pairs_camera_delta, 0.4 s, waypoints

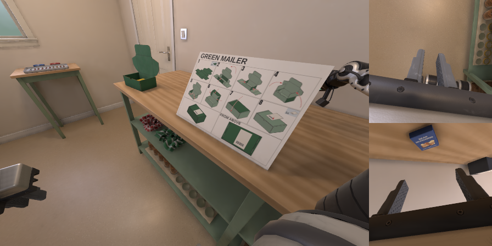R 545 -159 598, 2 -1 100, -100 -1 2, 84. L -372 184 299, -14 62 77, 88 -29 39, 22. Base. Head -29 35. Camera 324, 0 -81 -58

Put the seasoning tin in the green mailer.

R: position x=+1 y=+41 z=+70 rotation rx=+0.0 ry=-1.9 rz=-1.4 | L: position x=+0 y=+0 z=+0 | base forward=+0 left=+0 turn_left=+0.0
